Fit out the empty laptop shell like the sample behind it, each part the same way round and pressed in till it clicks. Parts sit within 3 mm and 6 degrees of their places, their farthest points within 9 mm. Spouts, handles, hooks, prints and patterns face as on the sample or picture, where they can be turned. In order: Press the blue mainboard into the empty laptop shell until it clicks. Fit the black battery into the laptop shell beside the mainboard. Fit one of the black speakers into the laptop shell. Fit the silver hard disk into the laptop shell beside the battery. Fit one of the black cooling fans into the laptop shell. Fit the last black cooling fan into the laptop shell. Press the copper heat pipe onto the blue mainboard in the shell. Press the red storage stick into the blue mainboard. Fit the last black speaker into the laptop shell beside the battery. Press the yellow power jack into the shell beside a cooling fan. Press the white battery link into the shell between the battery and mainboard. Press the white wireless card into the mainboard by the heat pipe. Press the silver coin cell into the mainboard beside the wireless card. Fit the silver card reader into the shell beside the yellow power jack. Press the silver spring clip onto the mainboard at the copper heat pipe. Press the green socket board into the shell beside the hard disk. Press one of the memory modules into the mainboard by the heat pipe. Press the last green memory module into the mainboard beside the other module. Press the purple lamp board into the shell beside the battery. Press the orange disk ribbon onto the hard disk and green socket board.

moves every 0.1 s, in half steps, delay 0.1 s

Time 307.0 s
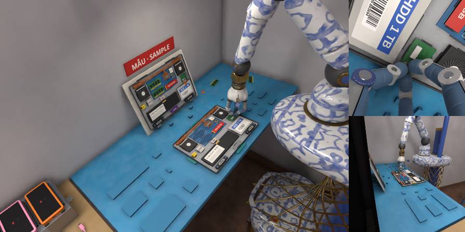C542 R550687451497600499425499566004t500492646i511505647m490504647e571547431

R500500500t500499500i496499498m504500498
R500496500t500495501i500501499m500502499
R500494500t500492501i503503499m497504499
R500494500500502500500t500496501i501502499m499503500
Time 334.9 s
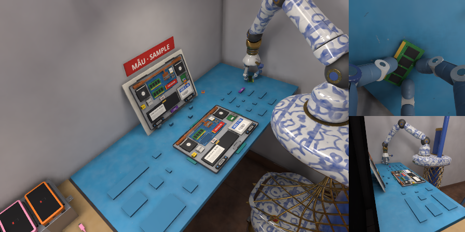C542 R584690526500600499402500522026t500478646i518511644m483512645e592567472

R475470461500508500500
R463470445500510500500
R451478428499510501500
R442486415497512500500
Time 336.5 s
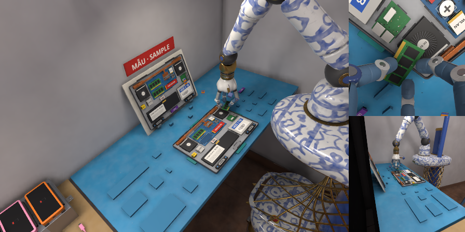C542 R539681459500600500414500551026t500478646i517511644m483512645e568549427

R439504409499510501500e472512431
R438506411500510500500e473516429
R438508408500512500500e476520435
R440510411499512501500e477522440
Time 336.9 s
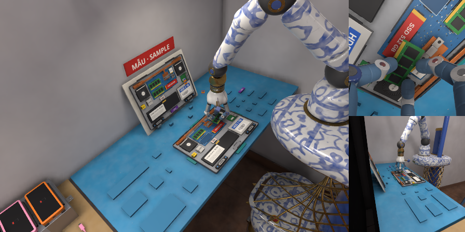C542 R525682440500600500418500558026t500478646i517511644m483512645e562551412

R450512424499510501500
R460516442499510501500
R472514461499508501500
R483510475500506500500
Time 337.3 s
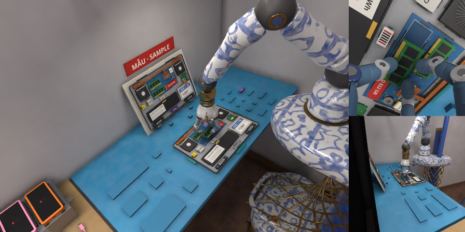C542 R514685423500600499424500565026t500478646i517511644m483512645e557556400

R491504487
hold
hold
R501498501499500501500
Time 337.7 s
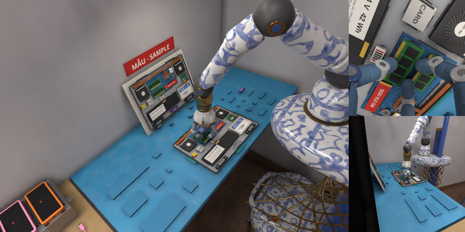C542 R512686419500600499426500567026t500478646i517511644m483512645e556558398

hold
hold
R499506501501500499500
R499510501501502499500
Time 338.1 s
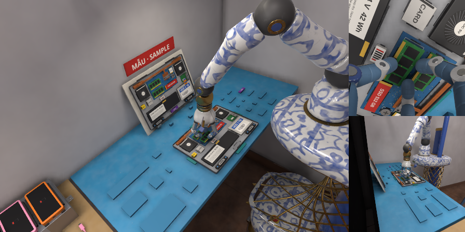C542 R512686419499600499426500567026t500478646i517511644m483512645e556558398

R499510501
R500508503
R501506501
R500504500
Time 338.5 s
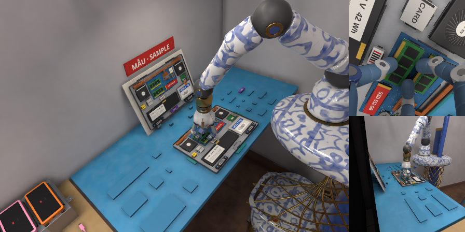C542 R512688420500600499426500567026t500478646i518511644m483512645e555559398

Rt500501499i501499500m499499500
R500498500t500499500i503500501m497500501
R500494500t500497501i504501502m495501502
R500490500i504501502
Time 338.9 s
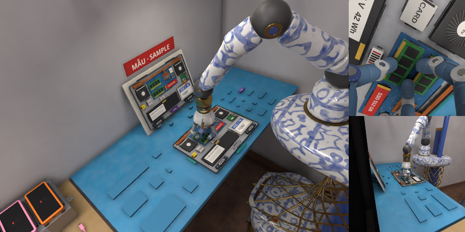C542 R512688420500600499426501567027t500478645i518511645m483511645e554560398

hold
hold
Rt500502500i498499500m502499500
R501498499t500505500i496498500m504497500
Ri496498500
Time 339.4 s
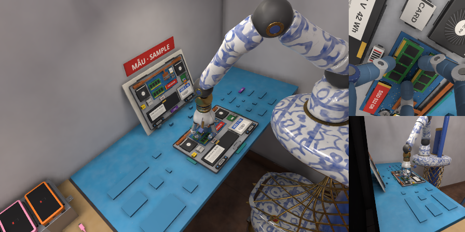C542 R512687420500600499426500567033t500476646i521512646m479512647e555559398

Rt500505500i496498500m504497500
Rt500505500i496498500m504498500
Ri496498500m504498500
Rt500502499i497498499m504498499
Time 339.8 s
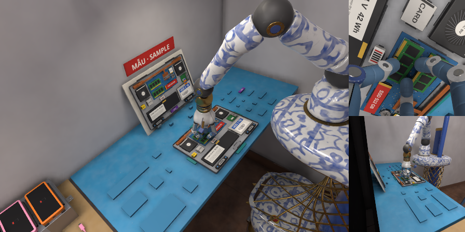C542 R512687420500600499426500567021t500482646i517510647m484509647e555559398

Rt500505498i493496497m507496497
Rt500501500i499499500m501499500
R501500499t500503499i496498498m504498498
R503500497t500498501i502501501m498502501
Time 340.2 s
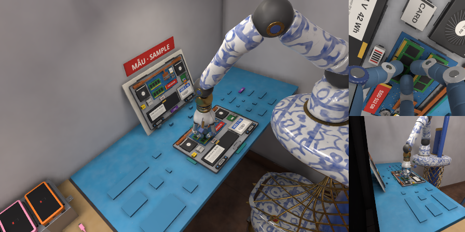C542 R512687420500600499426500567010t500486645i512507645m489506645e555559398

R503502497i502501501
R503502497
R501506499
R501510499m499500501
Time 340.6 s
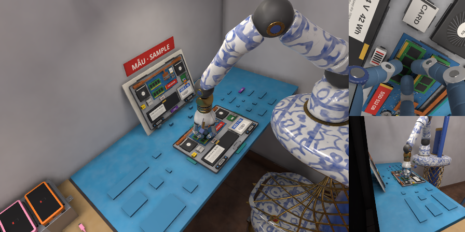C542 R512687419500600500426500567014t500485646i513508646m488508646e555559398

R500514500
R500518500
R500524500t500503499i496497498m504497498
R500530500t500505498i494496497m506496497
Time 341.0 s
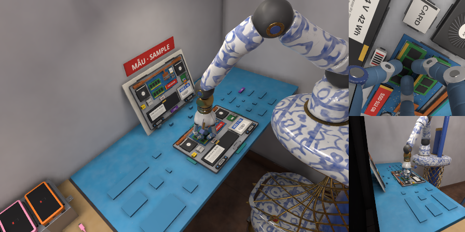C542 R512688419500600499426500567014t500485646i513508646m487508646e555559398

R500530500
Rt500503500
R496516504i499499500
R496506504m500499500
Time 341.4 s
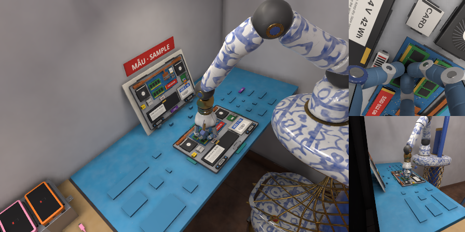C542 R513689418501600499426501567004t500488643i508505643m493505643e554560398

R494496505t500499502i502501501m498501501
R496488504t500496502i505503502m494504502
R500488500t500493502i508505503m492505503
Rm493504503
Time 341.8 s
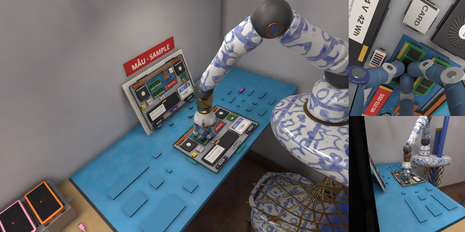C542 R512688419500600499426501567007t500487645i509505644m491505644e555559398

hold
hold
R501494501
R501488501t500497500i503502500m497502500
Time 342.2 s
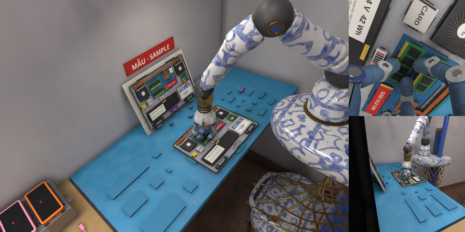C542 R512687419500600499426500567020t500481646i516509646m485509647e555558398

R507482510t500495500i505503500m495503500
R515480522
R525484537
R534490553
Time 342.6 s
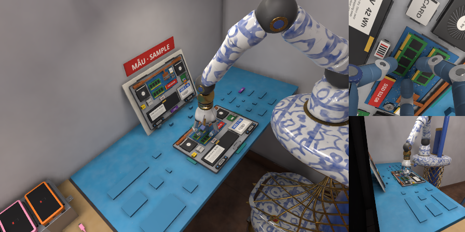C542 R514684421500600499426500567029t500477646i520511646m481511647e557556399

R545494570
R554492580
R558492585
R557494586e515490549
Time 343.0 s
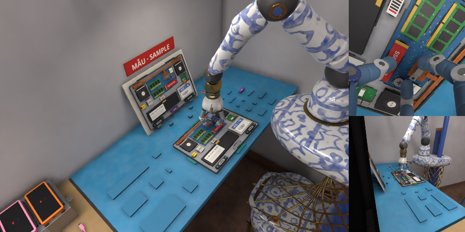C542 R523682435500600499426500567031t500477646i521512646m480512647e561552409

R557496586e515494549
R557496586e517494555
R558498588501500499500e520496558
R558500585
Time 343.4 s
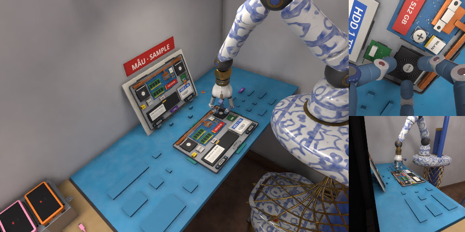C542 R536681454500600499426500567031t500477646i521512646m480512647e565549421

R558502585
R557502586
R557504586
R557506586
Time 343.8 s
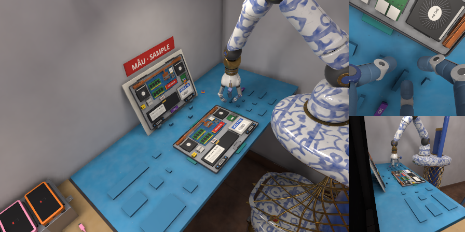C542 R548681473500600499426501567031t500477646i521512646m480512647e570550434

R558506585
R556506582
R548506570
R537504555
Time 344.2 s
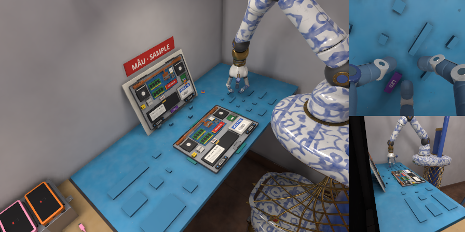C542 R561682491500600499426501567031t500477646i521512646m479512647e576553447

R527502538
R517500525e501508510
hold
R500500503
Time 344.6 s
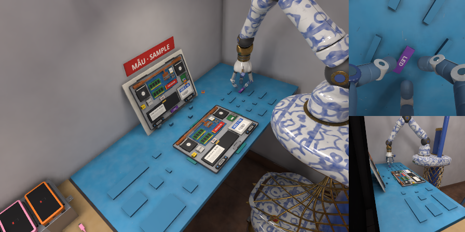C542 R567683501500600499426500567031t500477646i521512646m479512647e578555453

hold
hold
R501506499
R501514499
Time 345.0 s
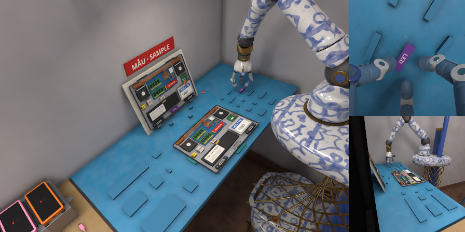C542 R567683501500600499426500567031t500477646i521512646m479512647e578556453

R500520500
R499520501
R500516500
R500512500
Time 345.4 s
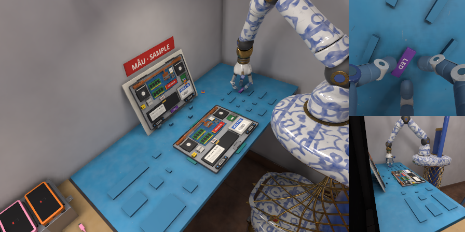C542 R567687501500600499426500567031t500477646i521512646m479512647e577558455

R500508500
R500504500
hold
R500500500
Rt500505500i496498500m504497500
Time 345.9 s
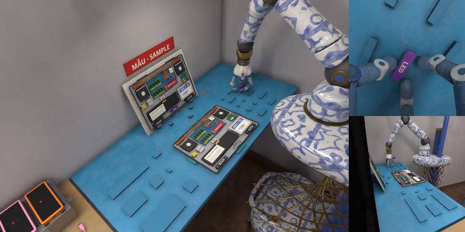C542 R567689501500600499426500567031t500477646i521512646m479512647e577559456

hold
Rm504497500
Rt500505500i496498500m505498500
Ri496498500m505498500
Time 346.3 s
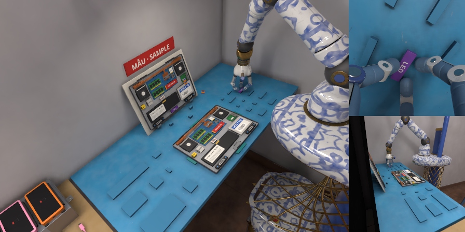C542 R567689501500600499426500567022t500481646i517510646m483509647e577559456

Rt500504500i496498500m505498500
Rt500505500i496498500m505497500
Ri496497500m505497500
Rt500505500i496497500m505496499
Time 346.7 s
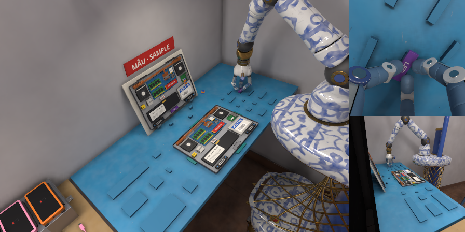C542 R567689501500600499426500567012t500487647i513508647m488507647e577559456

Rt500505500i496497500m500499499
Rt500501500i495497500
Rt500500499i495496499
Rt500499499i494495499
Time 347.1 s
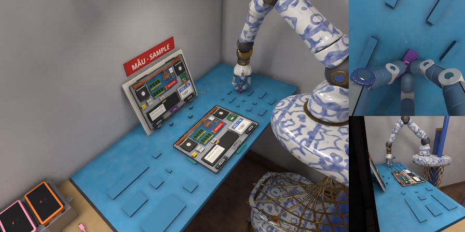C542 R567689501500600499426500567007t500489647i510507648m490507647e577559456

Rt500503499i496496498m503498499
Rt500507498i494495495m506496497
hold
hold
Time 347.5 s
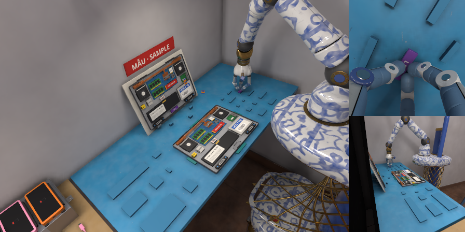C542 R567689501500600499426500567004t500489647i506506647m492506646e577559456

hold
R500500500
R500496500
R500492500
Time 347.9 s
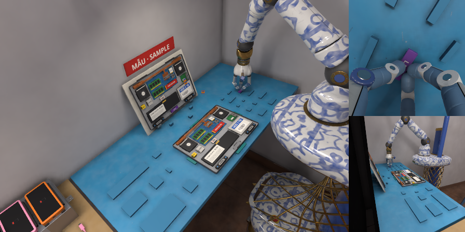C542 R567688501500600499426500567004t500489647i505506646m492506646e577559456

R500486497
R498480489
R494476476
R489476458499498499500
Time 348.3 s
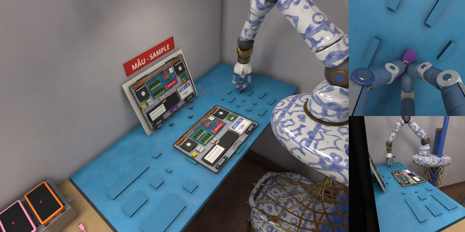C542 R567685499500600499426500567003t500489648i505506646m492506646e577557454

R484480441
R479486424
R476490408
R475492401
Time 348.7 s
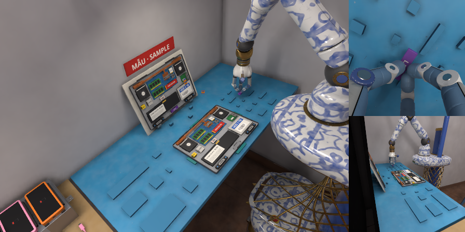C542 R563681485500600499425501567003t500489648i505506646m492506646e577551445

R475494401499500499500
R476496403
R476496403
R473498403497500500500
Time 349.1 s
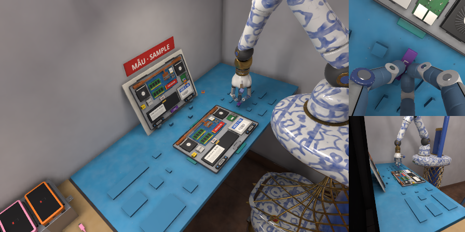C542 R558680464501600500425501567003t500489648i505506646m492506646e575545433

R473500403
R475500404
R476502403499498499500
R475504401
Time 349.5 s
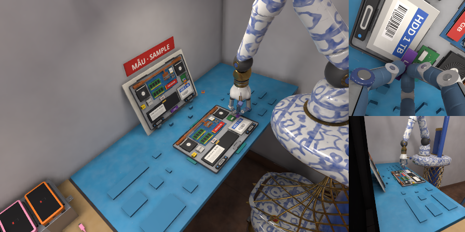C542 R552680442502600499425502566003t500489648i505506646m492506646e573542420

R473506403e487502436
R476510403497500500500e486506437
R476512405e488510443
R478514420
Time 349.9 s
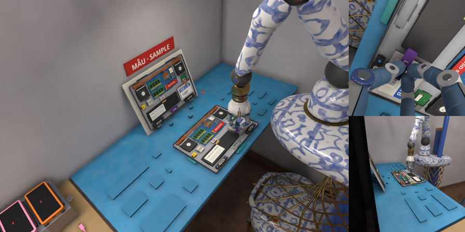C542 R547682421503600499425503566003t500489648i505506646m492506646e570543406

R483516434
R489514456
R493510471
R496504487
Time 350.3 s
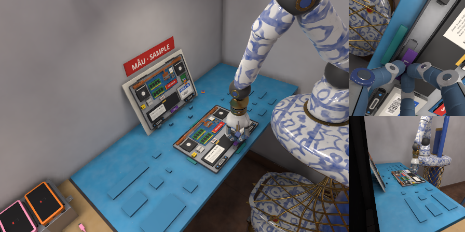C542 R544685408503600498425503566003t500489648i505506646m492506646e568546397

hold
hold
hold
hold
R499506501499500499500
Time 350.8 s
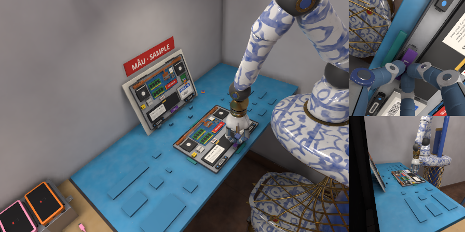C542 R543685407502600498425503566003t500489648i505506646m492506646e568546396

R499512501
R499512501499500499500
R500510500
R500508500
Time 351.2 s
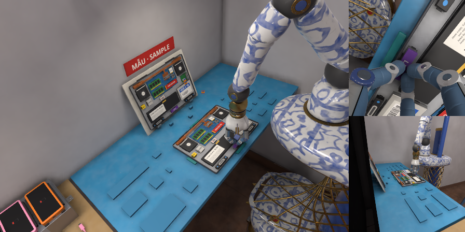C542 R543687407503600497425504566003t500489648i505506646m492506646e566548397

Rt500506497i497495498
Rt500504498i499497499m501498499
R500500500t500500498i504500500m498500500
R500496500t500497499i507502501m495502501
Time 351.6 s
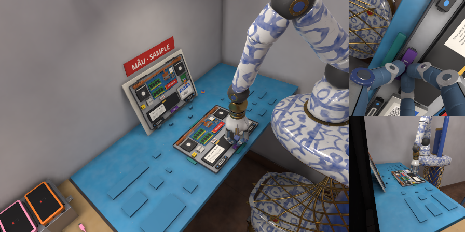C542 R543688407503600497425505566003t500488648i505506646m492506645e565548398

R500492500t500502499i502499501m500499501
R501494499501500501500t500500501i502500501m502498501
R503498494503500503500t500499500
R503500494504500504500t500499500m504497500
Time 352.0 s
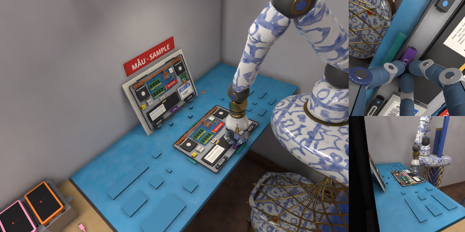C542 R543687407503600497425504566007t500488647i510506647m490506647e566547397

R503502494m505497500
R502506496501500501500t500502499i498498499m502499499
R501510499t500506498i493496497m505498497
R500512500t500505500i496498500m502499500
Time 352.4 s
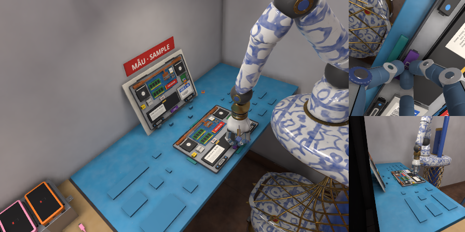C542 R544688406501600499425501566004t500488646i510506647m495503647e566547396

R500516500i496498501
R501520499t500504500i497499501
R501526499t500506500i496499501
Rt500505497i496499498m504499498
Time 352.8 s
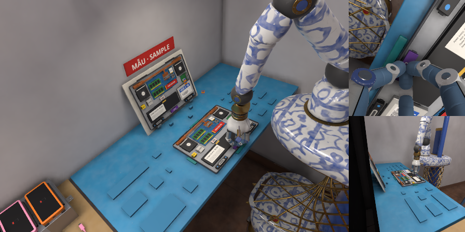C542 R543688406500600500425500566000t500490647i507503646m495501646e565548397

Rt500506497i494497497m507498497
R501520501t500507497i493496497m507497497
R503510500
R501500499t500503498i497499499m503499499
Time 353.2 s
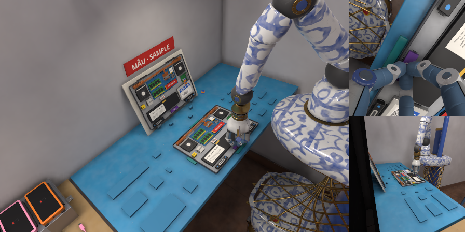C542 R544688406500600499425501566000t500491647i507503646m495502646e566548397

R501492499t500496499i503502500m496503500
Rt500492499i507504500m491505500
Rm492505500
hold
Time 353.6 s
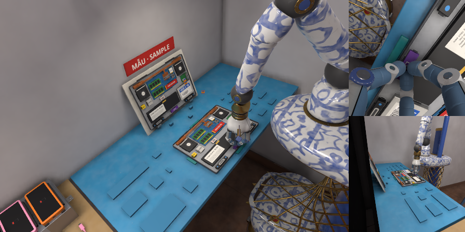C542 R544687406501600499425501566005t500488646i509505646m492504646e567547396

hold
R500492500
R500486503i499500500
R498484513500494500500t500506498i493496497m507496497
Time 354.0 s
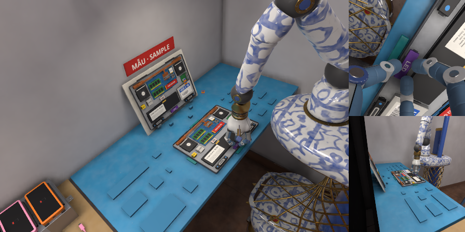C542 R544686406501600499425501566016t500484646i514508647m486508646e567546396

R495484527500488500500t500502500i499499500m501499500
R488486546500480500500t500506497i492495496m508495496
R483490564500474500500t500498501i502501501m498501501
R478492585501472501500
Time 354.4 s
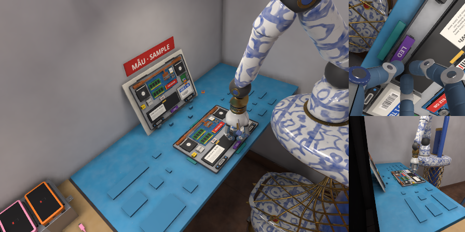C542 R542683412501600499419501559008t500487645i510506645m490506645e569545399

R474492599501470501500t500497502
R473492606501470499500
R473494606501470499500m499501501
R471496605500472500500
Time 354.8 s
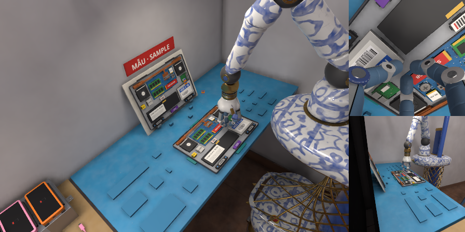C542 R537681432501600499408501540012t500485647i512507646m488507646e567546412

R473496604500472500500e489522556
R474498605501470501500e488524555
R473500606501470501500e490528558
R473502606501470501500e492534562
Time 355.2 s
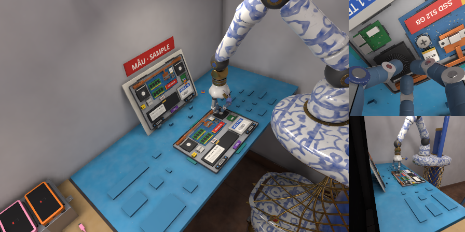C542 R531681455501600499402501518013t500485647i512507646m487507647e565551425

R471502605501470501500e494538562
R473504604501472501500
R473506604501472501500
R473506604501470501500
